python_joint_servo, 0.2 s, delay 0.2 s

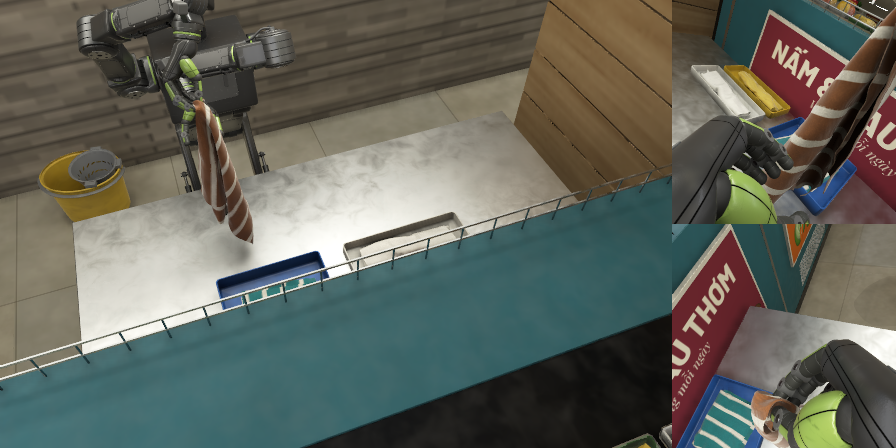R joints 144 8 -101 62 -82 106 -29, 520 -63 1358, 64 31 -71, 8 -94 -34, 0, tips 16 46 121, 21 61 125, 4 59 125, -13 54 122, -28 56 110. L joints 122 -5 -90 113 -115 116 12, 413 -86 1160, 77 -41 -50, -47 -88 0, 40, tips 15 -19 124, 21 -74 126, 4 -74 125, -12 -75 122, -27 -77 109. Torso joints 384. Base. Camera 1592 -105 2164, -61 20 -77, 34 94 -2
right.servo_j([2.520, 0.140, -1.756, 1.086, -1.431, 1.854, -0.512])
right.gripper.move(0.000)
right.move_thumb(0.016, 0.046, 0.121)
right.move_index(0.021, 0.061, 0.125)
right.move_middle(0.004, 0.059, 0.125)
right.move_ring(-0.013, 0.054, 0.122)
right.move_little(-0.028, 0.056, 0.110)
left.servo_j([2.136, -0.079, -1.577, 1.976, -2.014, 2.016, 0.210])
left.gripper.move(0.040)
left.move_thumb(0.015, -0.019, 0.124)
left.move_index(0.021, -0.074, 0.126)
left.move_middle(0.004, -0.074, 0.125)
left.move_ring(-0.012, -0.075, 0.122)
left.move_little(-0.027, -0.077, 0.109)
torso.move(0.384)
base.move(0.000, 0.000, 0.000)

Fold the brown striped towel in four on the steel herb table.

right.move_thumb(0.019, 0.066, 0.110)
right.move_index(0.021, 0.045, 0.119)
right.move_middle(0.004, 0.050, 0.122)
left.move_middle(0.004, -0.075, 0.125)
